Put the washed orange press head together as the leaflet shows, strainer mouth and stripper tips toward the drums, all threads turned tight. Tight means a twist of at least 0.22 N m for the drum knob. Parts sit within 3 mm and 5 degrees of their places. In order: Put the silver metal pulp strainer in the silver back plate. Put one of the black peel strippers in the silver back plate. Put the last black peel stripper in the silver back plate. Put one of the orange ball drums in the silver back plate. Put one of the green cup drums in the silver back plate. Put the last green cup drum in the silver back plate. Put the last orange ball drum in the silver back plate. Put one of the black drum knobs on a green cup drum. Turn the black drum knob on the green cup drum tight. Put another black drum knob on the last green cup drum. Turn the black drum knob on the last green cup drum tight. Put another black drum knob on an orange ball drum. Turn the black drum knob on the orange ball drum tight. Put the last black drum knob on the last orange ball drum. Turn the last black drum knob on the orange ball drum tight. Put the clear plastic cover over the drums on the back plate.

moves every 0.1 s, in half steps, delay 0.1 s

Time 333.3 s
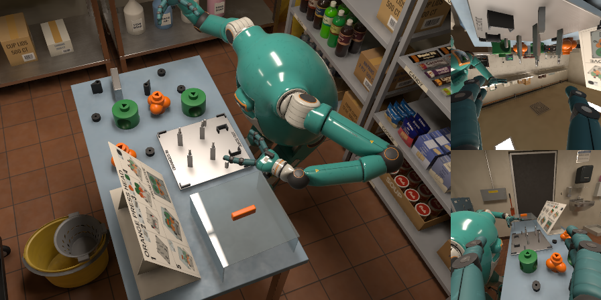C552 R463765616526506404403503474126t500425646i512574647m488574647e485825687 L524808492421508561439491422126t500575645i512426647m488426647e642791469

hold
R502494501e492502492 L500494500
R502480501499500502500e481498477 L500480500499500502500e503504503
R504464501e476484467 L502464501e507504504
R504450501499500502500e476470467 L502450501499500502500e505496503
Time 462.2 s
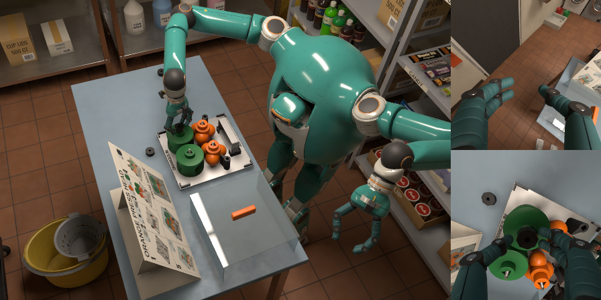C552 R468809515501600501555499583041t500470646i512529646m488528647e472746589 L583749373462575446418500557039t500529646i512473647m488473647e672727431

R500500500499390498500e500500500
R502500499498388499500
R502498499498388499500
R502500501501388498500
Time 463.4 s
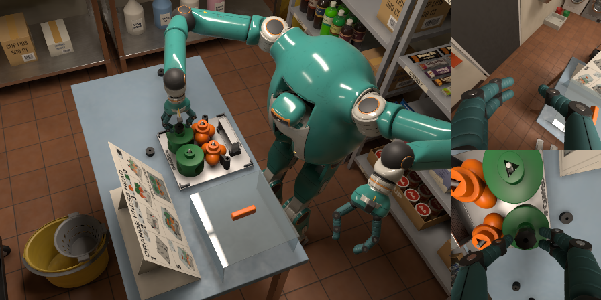C552 R468809516501600501406501467041t500470646i512529646m488528646e471750590 L583749373462575446418500557039t500529646i512473647m488473647e672727431

R500500500498388499500e500498500
R499500502501396498500
R500500500501436498500
R500500500500476500500
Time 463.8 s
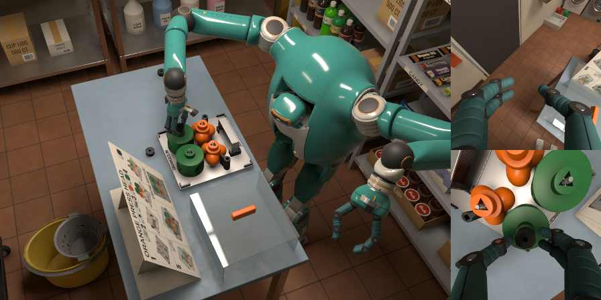C552 R468809516501600501456501410041t500470646i512529646m488528647e471750590 L583749373462575446418500557039t500529646i512473647m488473647e672727431

hold
hold
R500500500500504500500t500505500i500496500m500496500
R500500500500506500500t500506500i500490500m500495500
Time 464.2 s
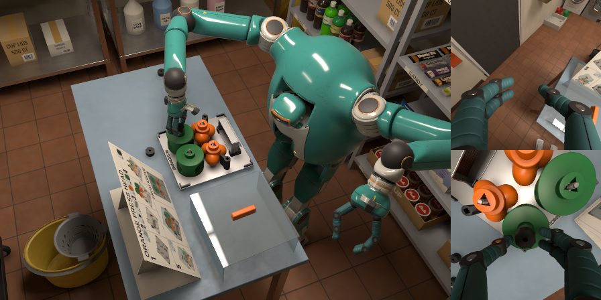C552 R468809516500600501460501409041t500471646i512529646m488528647e471750590 L583749373462575446418500557039t500529646i512473647m488473647e672727431

R500500500500506500500i500496500
R500500500500506500500i500495500m500495500
R500500500500506500500t500500499i500497500m500495500
R501500498500508500500t500503499i500499500m500499500
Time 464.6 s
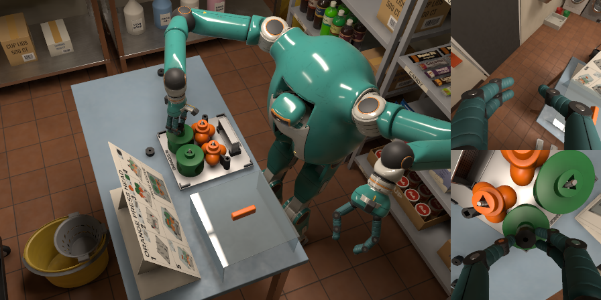C552 R468809516500600501455501411030t500475646i512522646m488522646e471750590 L583749374462575446418500557039t500529646i512473647m488473647e672727431

R501500498500518500500t500509498i500496499m500497499
R500500500500536500500t500514496i500493498m500494498
R500500500499566502500t500515495i500491497m500493497
R501500498501594502500i500490497m500492498
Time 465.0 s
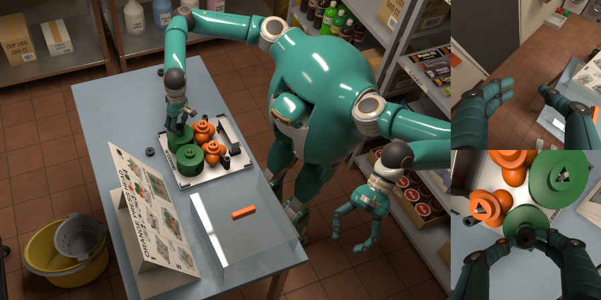C552 R468809516501600501438501422027t500477645i512521646m488520646e471750590 L583749374462575446418500557039t500529646i512473647m488473647e672727431

R501500496501606502500i500489497
R499500496499610502500e501492498
R499500496499610502500
R499500496499610502500t500514496i500490497
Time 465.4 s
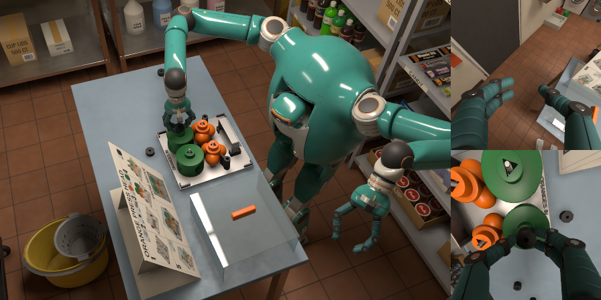C552 R468809516500600501401500489026t500477645i512521646m488520646e471750590 L583749374462575446418500557039t500529646i512473647m488473647e672727431

R499500496501608502500
R499500496501608502500
R499500496499610502500e501490498
R497500497499610502500
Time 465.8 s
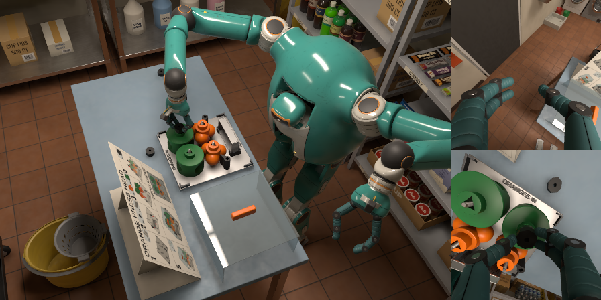C552 R468809516501600501423500564026t500478645i512522647m488521646e471749589 L583749374462575446418500557039t500529646i512473647m488473647e672727431

R497500497501610502500
R497500497501610502500
R497500497501610502500t500512496i500488496m500491497
R496500499499610502500
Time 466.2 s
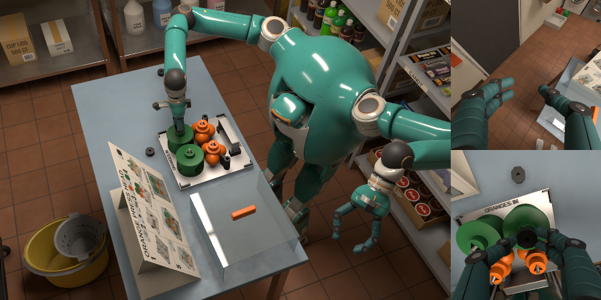C552 R468809515501600501494499600026t500479645i512522647m488521647e471748589 L583749374462575446418500557039t500529646i512473647m488473647e672727431

R498500499499608502500e502490501
R498500499501608502500
R498500499501610502500
R498500499501610502500
